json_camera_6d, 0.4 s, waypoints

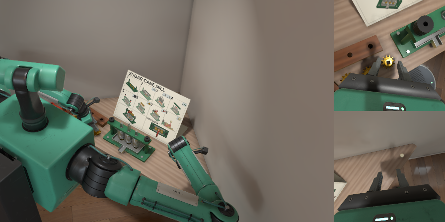R 117 270 1547, 33 61 72, 19 70 -68, 41. L -378 77 1844, 32 57 76, 33 68 -65, 48. Base. Camera 1443, 8 -70 -71
{"right": {"position": [0.117, 0.270, 1.547], "rotation": [0.923, -0.366, -0.115, 0.194, 0.705, -0.683], "gripper": 0.041}, "left": {"position": [-0.378, 0.077, 1.844], "rotation": [0.886, -0.463, -0.029, 0.335, 0.682, -0.650], "gripper": 0.048}, "base": [0.000, 0.000, 0.000]}

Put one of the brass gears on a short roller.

{"right": {"position": [0.116, 0.269, 1.548], "rotation": [0.923, -0.366, -0.115, 0.194, 0.705, -0.683], "gripper": 0.041}, "left": {"position": [-0.382, 0.098, 1.865], "rotation": [0.890, -0.456, -0.027, 0.334, 0.690, -0.642], "gripper": 0.048}, "base": [0.000, 0.000, 0.001]}
